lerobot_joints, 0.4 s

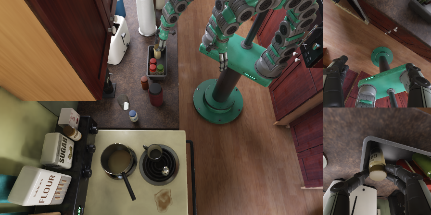R joints 29 -1 -2 32 5 12 -86, 448 -440 106, 30 -20 -93, 59 81 1, 36, tips 0 -26 145, 12 26 146, -12 28 147. L joints -37 4 1 18 -2 33 100, 433 -55 251, 0 0 -100, -44 -90 0, 126, tips 0 75 145, 12 -74 147, -12 -74 147. Camera 1142 144 1140, -32 -27 -91, -60 80 -3
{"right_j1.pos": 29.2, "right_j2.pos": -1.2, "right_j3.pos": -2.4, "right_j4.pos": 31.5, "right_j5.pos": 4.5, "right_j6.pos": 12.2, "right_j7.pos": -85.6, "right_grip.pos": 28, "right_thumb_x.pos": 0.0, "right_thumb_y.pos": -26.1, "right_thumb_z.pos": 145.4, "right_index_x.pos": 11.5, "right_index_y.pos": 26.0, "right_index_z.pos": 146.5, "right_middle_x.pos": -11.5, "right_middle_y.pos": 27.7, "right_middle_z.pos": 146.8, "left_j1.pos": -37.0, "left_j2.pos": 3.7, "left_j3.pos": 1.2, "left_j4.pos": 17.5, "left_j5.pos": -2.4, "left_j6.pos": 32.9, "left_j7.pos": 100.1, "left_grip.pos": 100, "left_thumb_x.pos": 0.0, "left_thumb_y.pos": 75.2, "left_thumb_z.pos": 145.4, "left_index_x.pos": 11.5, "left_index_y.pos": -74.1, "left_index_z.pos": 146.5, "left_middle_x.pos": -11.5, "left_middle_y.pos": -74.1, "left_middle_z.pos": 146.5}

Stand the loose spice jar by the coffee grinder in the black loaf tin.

{"right_j1.pos": 29.2, "right_j2.pos": -1.2, "right_j3.pos": -2.4, "right_j4.pos": 31.5, "right_j5.pos": 4.5, "right_j6.pos": 12.3, "right_j7.pos": -85.6, "right_grip.pos": 39, "right_thumb_x.pos": 0.0, "right_thumb_y.pos": -33.9, "right_thumb_z.pos": 145.5, "right_index_x.pos": 11.5, "right_index_y.pos": 33.7, "right_index_z.pos": 146.5, "right_middle_x.pos": -11.5, "right_middle_y.pos": 34.8, "right_middle_z.pos": 146.8, "left_j1.pos": -37.0, "left_j2.pos": 3.7, "left_j3.pos": 1.2, "left_j4.pos": 17.5, "left_j5.pos": -2.3, "left_j6.pos": 32.9, "left_j7.pos": 100.1, "left_grip.pos": 100, "left_thumb_x.pos": 0.0, "left_thumb_y.pos": 75.2, "left_thumb_z.pos": 145.4, "left_index_x.pos": 11.5, "left_index_y.pos": -74.1, "left_index_z.pos": 146.5, "left_middle_x.pos": -11.5, "left_middle_y.pos": -74.1, "left_middle_z.pos": 146.5}
